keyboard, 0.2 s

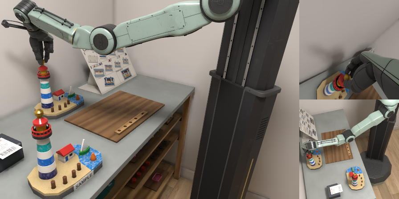R -484 357 1121, -1 100 0, 1 0 100, 16, tips 19 38 148, 31 74 150, 8 73 149, -13 52 68. Base. Camera 634, 3 43 90, 100 -6 0

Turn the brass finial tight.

> e7 x15
